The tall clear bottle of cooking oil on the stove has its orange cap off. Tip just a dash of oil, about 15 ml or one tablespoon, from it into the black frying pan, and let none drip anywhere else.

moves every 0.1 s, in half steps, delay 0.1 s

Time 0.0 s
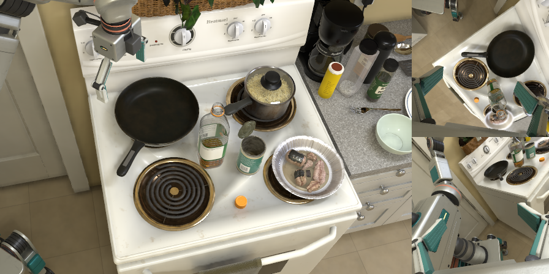C556 R393730296520539590588532466144e320761218 L467723435500600500550500586144e401694472

hold
R499492502 L497492501e491488496
R496476502498500499500e498480506 L496478502498500499500e477462488
R493456503e496462509 L493456503e464432479
R493440503499500497500e496446514 L493440503499500497500e460412467
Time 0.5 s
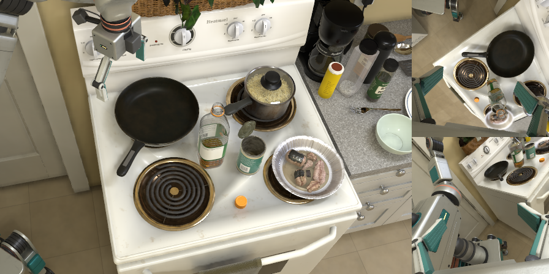C556 R392727297521539590589532466144e320758218 L467720435500600499550501586144e398689470

R497432501e496436514 L496430502e464406456
R503442499e497440512 L503440499e476418463
R507450497e496444509 L507448497e488430474
R504454498501500503500e496448509 L506454499e499442487
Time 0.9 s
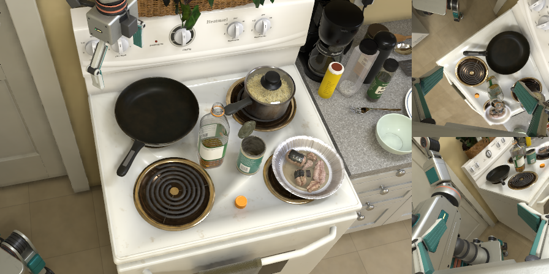C556 R392716297521539590589531466144e319748221 L466709435501600499550500586144e393675464

R503456499e497452508 L503456499500500500500e502448494
R501460498e497456505 L503460499e504454500
R504474498e495466504 L504472498502500501500e506460509
L504488498e506476509
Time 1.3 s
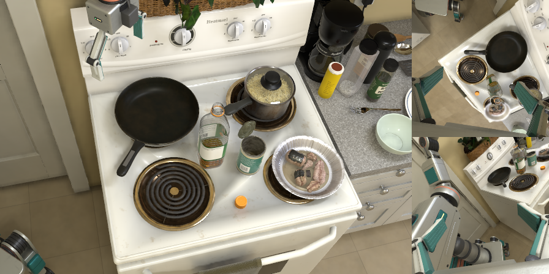C556 R393710297520539590588532466144e318740222 L467702435500600500550500586144e393667463

hold
hold
hold
hold
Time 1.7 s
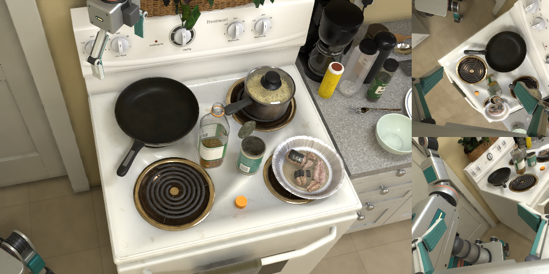C556 R393709296520539590588532466144e318740222 L467702435500600500550500586144e394665464

hold
hold
hold
L503502499500504500500
L507506497498508499500
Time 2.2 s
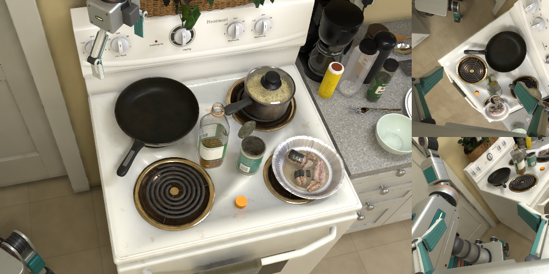C556 R393709296520539590588532466144e318740222 L467702435500600500551500586144e394665464

L510510495499514497500e503500499
L516516494499520497500e504500498
L520522491500528496500e502500497
L523526486499534494500e506502499
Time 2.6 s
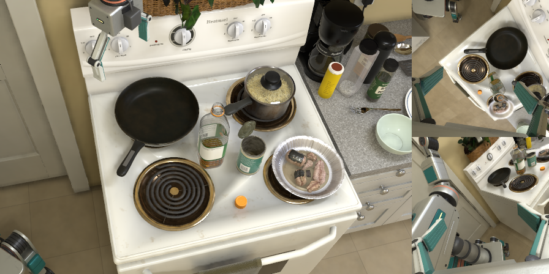C556 R393709297520539590588532466144e318740222 L469704434501600500558499582144e394665464

L528530482497538493500e507504500
L533534478497542491500e509504501
L535538475497548491500e509506501
L538542470496552488500e509506501
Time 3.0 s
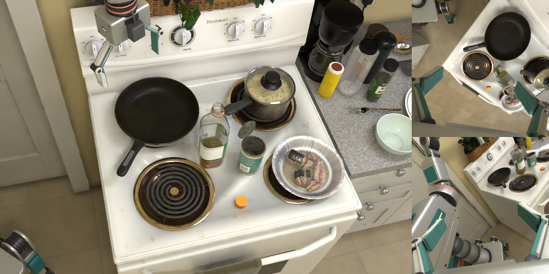C556 R393709297520539590588532466144e318740222 L475710430506600497577497564144e396666464

L542546465495556485500e512508500
L544550457494560484500e512508500
L546552451493562481500e513508501
L548554443490564479500e513508501
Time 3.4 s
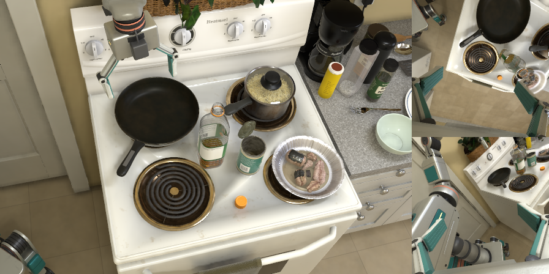C556 R393709297520539590588532466144e318740222 L481717425511599493592493539144e397667463

L549554439489564476500e513508501
L548556433488566474500e515510503
L548556429486566470500e515510503
L547554423486564467500e515512503
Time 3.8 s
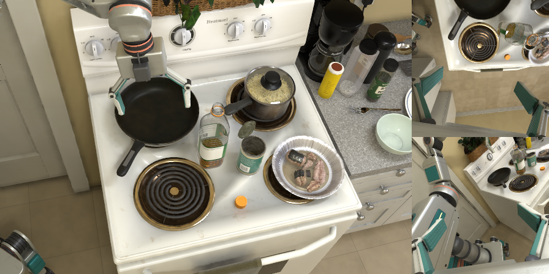C556 R393709297520539590588532466144e318740222 L490728412520596479598479498144e401669463

L546550420485562464500e515512503
L545548419484558461500e517512504
L546544420485556457500e517512504
L546542425484550454500e517512504
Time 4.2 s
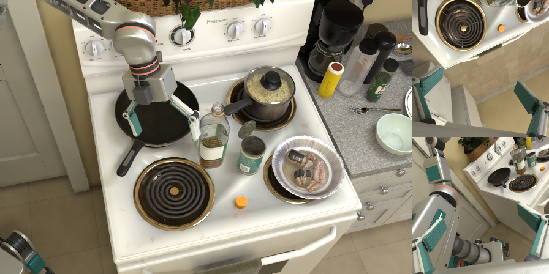C556 R393709296520539590588532466144e318740222 L497736399529588463585458467144e404671462

L546538432486546451500e517514504
L546534439490540449500e517514504
L546532447493534448500e517516504
L547530457495526445500e518516502
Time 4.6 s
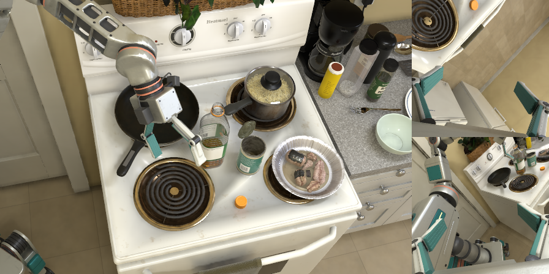C556 R393709297520539590588532466144e318740222 L505742388541575449559435452144e407673462

L548528469500520445500e518514502
L547528485504514446500e518514502
L545528496509508446500e518514502
L541532507511502450500e519516500
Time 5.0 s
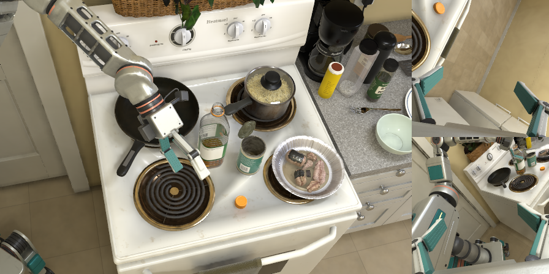C556 R393709297520539590588532466144e318739222 L513747384557560444531421447144e410675462

L536538514516498453500e520518499
L531542522517492459500e521518497
L525548531522488462500e523520494
L519552541526484467500e522518495
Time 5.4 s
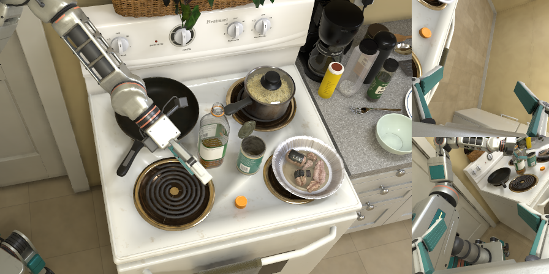C556 R393709296520539590588532466144e318740222 L519754387572549451512421440144e414678462

L512554551531482470500e522518492
L506556561535480475500e520518494
L500556567539480480500e519518493
L493554569541480484500e518516495
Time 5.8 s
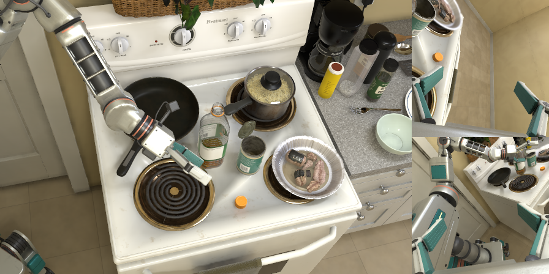C556 R393709296520539590588532466144e318740222 L520763396584544468507432427144e417682461

L487554572545480486500e519516493
L481552574547482490500e517514492
L477548573547482494500e516514494
L473544571545484496500e514512493
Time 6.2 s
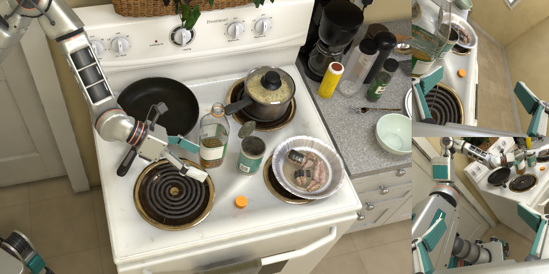C556 R393709297520539590588532466144e318740222 L518772408589543488512453413144e420685461

L469540566543486499500e513512494
L469536563542488501500e513512494
L469530559539488502500e510512495
L469526552537490502500e510510495
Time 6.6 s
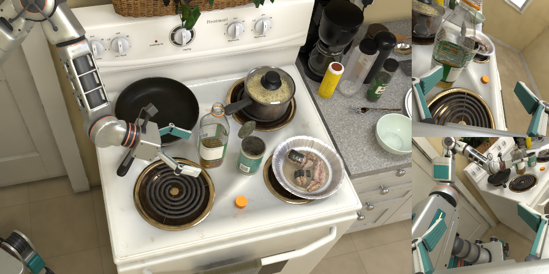C556 R393709297520539590588532466144e318740222 L513778419590543506518475405144e422687460

L471524545534492503500e509510494
L475518539528494504500e508508495
L479514532524494504500e508506495
L484510525519494503500e506502494
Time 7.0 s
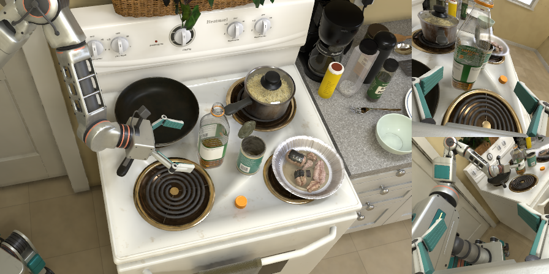C556 R393709296520539590588532466144e318740222 L509782426589543516522491403144e423688460

L486508517515496503500e505504496
L491506511
hold
L498502503
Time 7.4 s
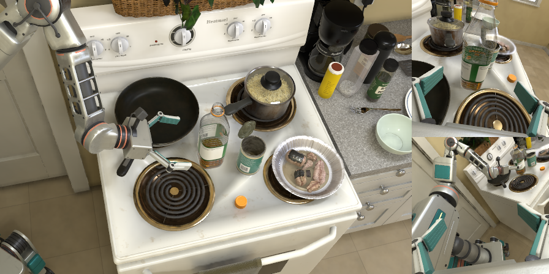C556 R393709296520539590588532466144e318740222 L507783429588542521524500403144e424689460

hold
hold
hold
L513504509500498500476e505516518
L530508517e508536539
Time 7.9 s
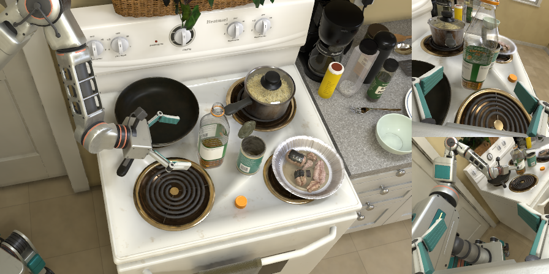C556 R393709296520539590588532466144e318740222 L507783429588542521524500403144e424689460

L548516529500496500500e513560558
L563522536e513564554
L572530537e518556528
L575532532e521542504
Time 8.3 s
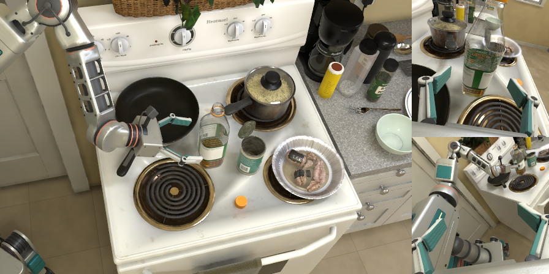C556 R393709297520539590588532466144e318740222 L516787434588542523526500403120e426699468

L570532524500500500500e524534489
L564530520e523530486
L550524515
L537518509
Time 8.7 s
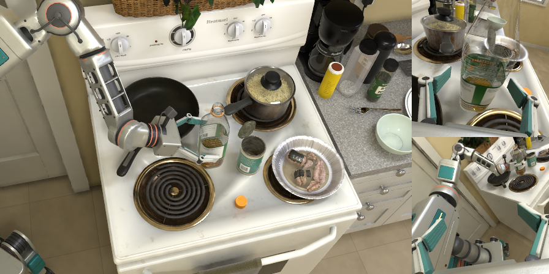C556 R393709297520539590588532466144e318740222 L528792438587542524526500404120e430704466

L521510504
hold
hold
L500500500
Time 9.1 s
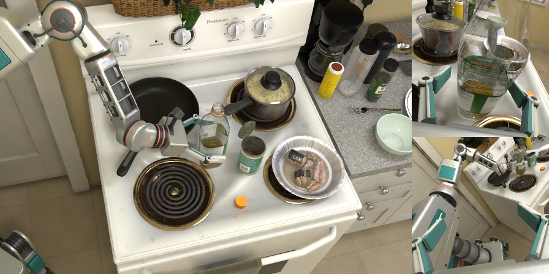C556 R393709297520539590588532466144e318740222 L530793438588542523526500403120e431705465

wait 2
L500500500500500500460
L500500500500500500460
L500500500500500500460
L500500500500500500475
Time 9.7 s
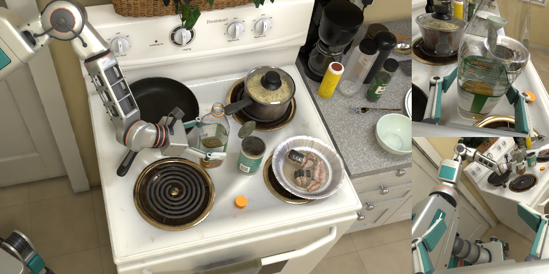C556 R393709296520539590588532466144e318740222 L530793438588542523526500403080e431705465

hold
hold
hold
hold
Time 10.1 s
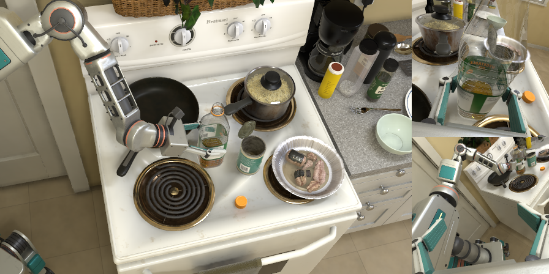C556 R393709296520539590588532466144e318740222 L530793438588542523526500403075e431705465

L499480502497498498496
L497458501493498496500
L497430501487496491500
L496420500483494489500
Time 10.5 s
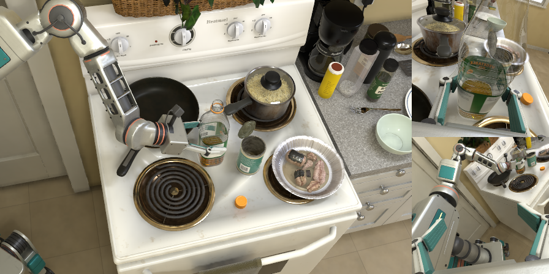C556 R393709297520539590588532466144e318740222 L530790439588542523527497404075e430704466

L493430500476492485500
L493450500473492483500
L492474502466490478500
L489488502463488476500
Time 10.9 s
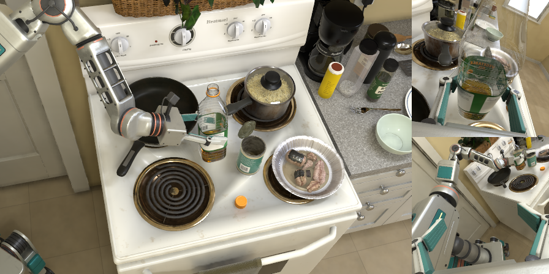C556 R393709296520539590588532466144e318740222 L529779439590537521530479407075e425703475

R500500500 L488496504461488475500
L489500502461488475500
L489500502460488477500
L489500502460488477500
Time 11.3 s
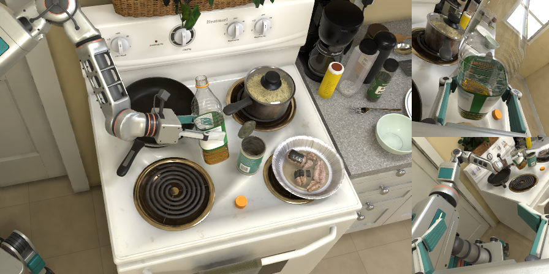C556 R393709297520539590588532466144e318740222 L527778439594529520532454417075e424711481

L486500503460488477500
L488498504461488475500
L488498504461488475500
L489500502460488477500
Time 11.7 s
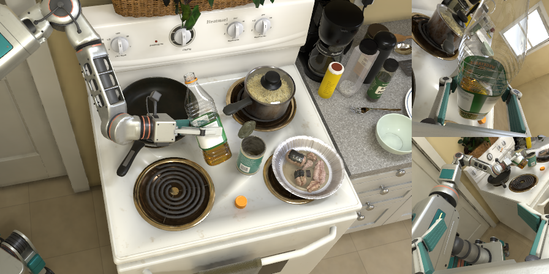C556 R393709297520539590588532466144e318740222 L525778440595522521530435431075e424717485

L487502501460488477500
L487500501460490477500
L486500503461488475500
L488500504461488475500e510516492
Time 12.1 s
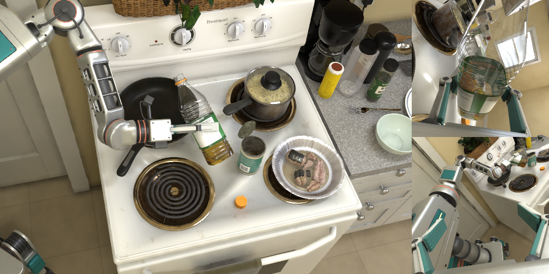C556 R393709296520539590588532466144e318740222 L523779440596513524523415453075e424724487

L488500504463488476500e515508484
L489500502462490478500e516498479
L489500502465490480500e517496478
L491500503467490481500e518490471
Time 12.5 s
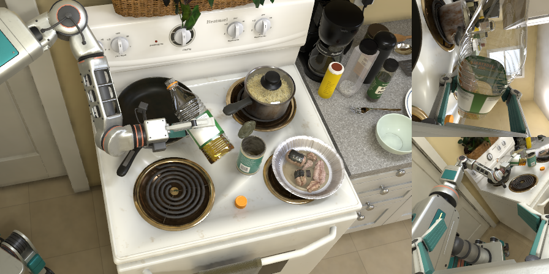C556 R393709297520539590588532466144e318739222 L521779441596506528514404474075e427725484

L492500502470490483500e518490471
L492498502474492485500e517488470
L492498502478492486500
L493500503482494488500e511498483
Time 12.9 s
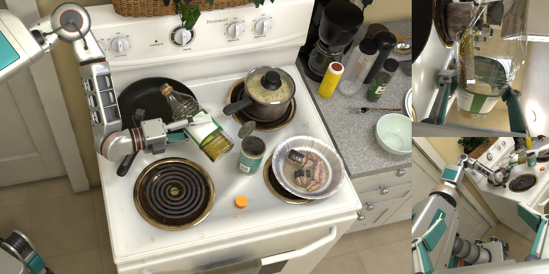C556 R393709296520539590588532466144e318740222 L520779441595502532506401490075e430723479

L496500502485494490500e510496485
L497498501488496492500e509490482
L497498501492498495500
Le505490489
